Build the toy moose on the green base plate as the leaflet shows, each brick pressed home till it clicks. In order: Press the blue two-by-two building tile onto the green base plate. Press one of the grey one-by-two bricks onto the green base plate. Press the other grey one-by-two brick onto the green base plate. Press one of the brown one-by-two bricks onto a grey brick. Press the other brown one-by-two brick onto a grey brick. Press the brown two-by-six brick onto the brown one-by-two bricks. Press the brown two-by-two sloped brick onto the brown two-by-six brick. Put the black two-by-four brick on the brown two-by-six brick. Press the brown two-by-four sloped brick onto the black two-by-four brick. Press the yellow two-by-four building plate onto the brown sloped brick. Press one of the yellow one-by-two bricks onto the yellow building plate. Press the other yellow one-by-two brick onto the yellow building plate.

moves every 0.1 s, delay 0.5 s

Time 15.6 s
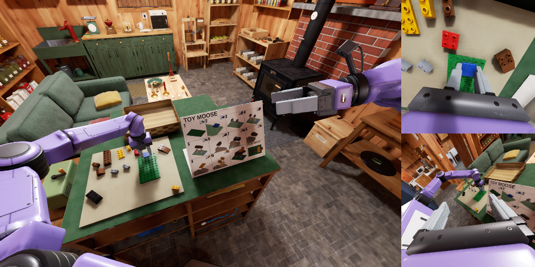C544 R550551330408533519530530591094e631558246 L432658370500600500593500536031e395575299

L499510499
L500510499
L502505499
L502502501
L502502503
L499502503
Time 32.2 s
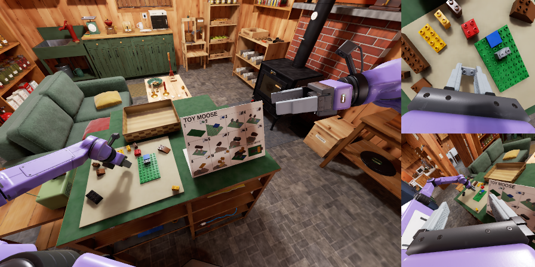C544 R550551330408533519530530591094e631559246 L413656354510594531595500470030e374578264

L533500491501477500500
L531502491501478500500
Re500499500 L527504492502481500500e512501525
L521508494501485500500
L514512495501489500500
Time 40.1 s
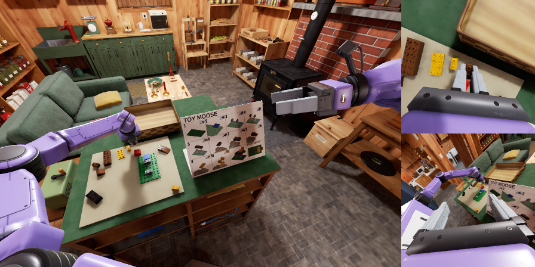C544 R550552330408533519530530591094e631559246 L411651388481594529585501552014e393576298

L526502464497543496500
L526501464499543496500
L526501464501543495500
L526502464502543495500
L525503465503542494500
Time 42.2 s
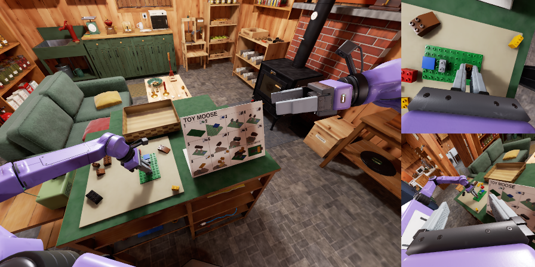C544 R550551330408533519530530591094e631559246 L441654347534593514537500407014e377576274

L501501503
L498501501
L497502498
L498505497
L500507499
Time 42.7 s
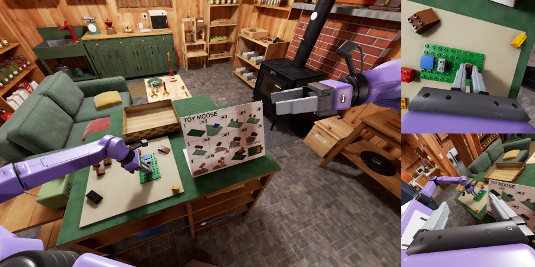C544 R550551331408533519530530591094e631559246 L441655346534593514538500407014e377576273

L500507500
hold
L500505500
hold
hold
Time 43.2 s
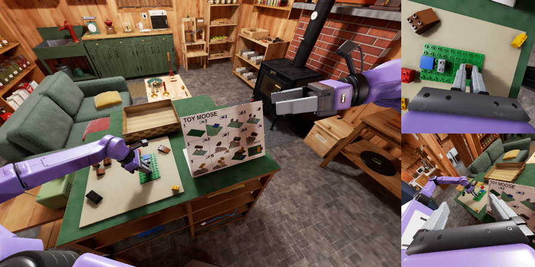C544 R550552330408533519530530591094e631559246 L441655346534593514537500407014e377576273

L500502500
L500500500499500500515
hold
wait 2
L500497499
L500487499
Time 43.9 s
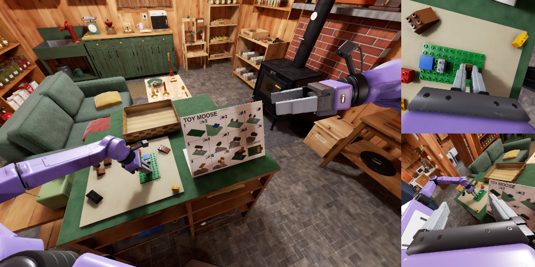C544 R550552331408533519530530591094e631559246 L441656347534593514538500407014e377577274

L498476500
L491467502500497501500
L481465503499492501503
L466474506498486502500
L455487507498482502500
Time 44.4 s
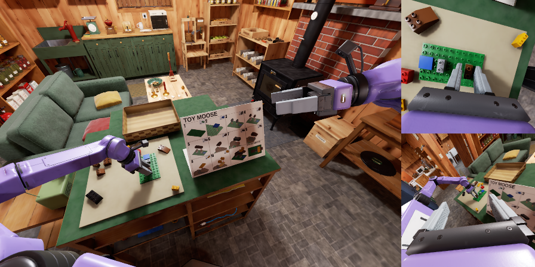C544 R550551330408533519530530591094e631559246 L441656346534593514538500407029e377576273

L447499509498479502500
L445505510498478502500
L444507510499478502500
L444507510499478502504
L444507509500477502500e497500488
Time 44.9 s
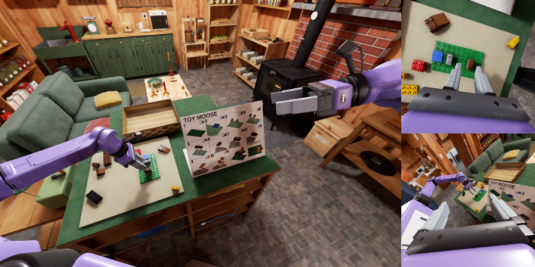C544 R550551330408533519530530591094e631559246 L435644347532593515545499411032e375576268

L444507509500477501503e498499491
L444508509501477501500e498498491
L444508509501478501500
L445508509501478500500
L447507509502478500503
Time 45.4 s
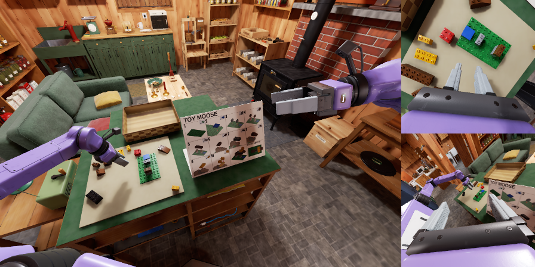C544 R550552330408533519530530591094e631559246 L409645352523595523573499432037e373578259

L452509508502480500500
L458511507502483500500
L469514506502488500500
L478515504502491500500
L488512502
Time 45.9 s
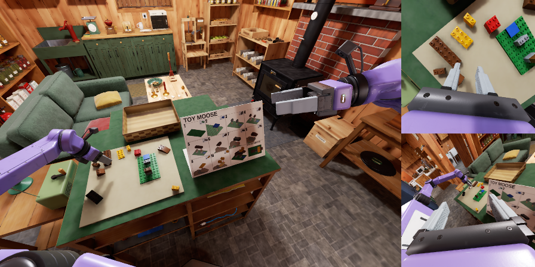C544 R550552330408533519530530591094e631559246 L388648355514595529590500457037e373578257

hold
hold
hold
hold
hold
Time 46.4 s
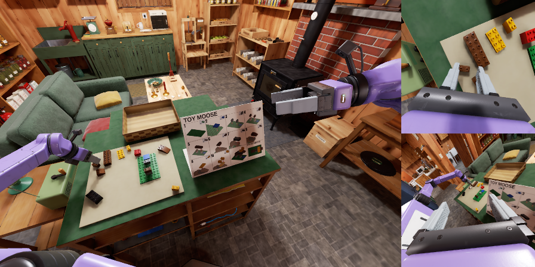C544 R550551330408533519530530591094e631559246 L371653358508594534598500479040e373578259

L500507500
L500514500
L500519500
L500518500
L500513500
L500508500
hold
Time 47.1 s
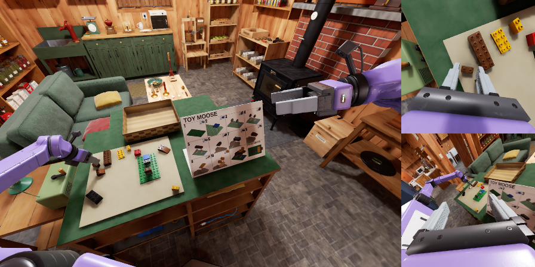C544 R550552330408533519530530591094e631559246 L370656358507593535598500481040e373578260

hold
hold
L500500500500500500460
hold
hold
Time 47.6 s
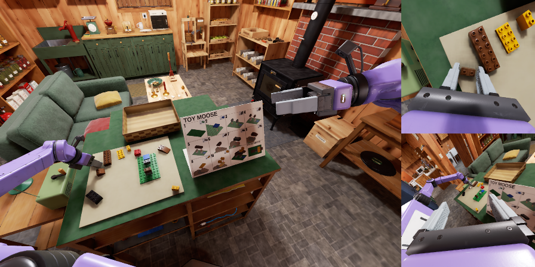C544 R550552330408533519530530591094e631559246 L370662358507593535598500481040e373578262

hold
hold
hold
L500487499
L501474500
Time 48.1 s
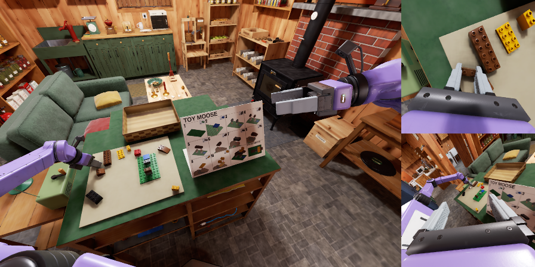C544 R550552330408533519530530591094e631559246 L370662358507593535598500481031e373578262

L509462500500498500500
L520459501499495500500
L537467502499491500500
L550478503499487500500
L561490504499485500500
L565497504499483500500
L566501504499483500500
L566502503500483500500
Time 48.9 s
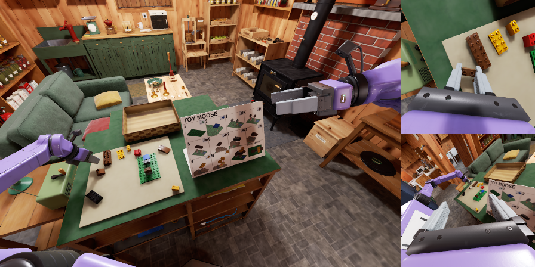C544 R550551330408533519530530591094e631559246 L372652358506593535599500483031e373578258

L566502503500483500500
L566501503500483500500
L562502503501484500500
L555504503501486500500
L544507502501489499500
